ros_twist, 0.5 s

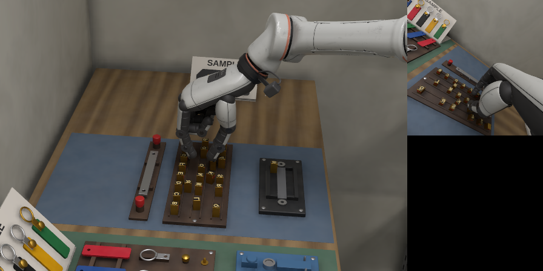R 636 -129 61, 5 2 -100, 95 31 5, 6, tips 21 46 177, 22 87 178, 8 61 105, -14 57 94, -30 55 85. Base. Camera 170 947 799, 34 -79 -51, -91 -41 3

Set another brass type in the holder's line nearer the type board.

twist: {linear: {x: -0.007, y: 0.009, z: -0.017}, angular: {x: 0.00, y: 0.00, z: -0.03}}
gripper: {position: 0.007}
thumb: {thumb_x: 0.000, thumb_y: 0.000, thumb_z: 0.000}
index: {index_x: 0.002, index_y: 0.000, index_z: 0.000}
middle: {middle_x: 0.000, middle_y: 0.000, middle_z: 0.000}
ring: {ring_x: 0.000, ring_y: 0.000, ring_z: 0.000}
little: {little_x: 0.000, little_y: 0.000, little_z: 0.000}
cmd_vel: {linear: {x: 0.000, y: 0.000}, angular: {z: 0.000}}
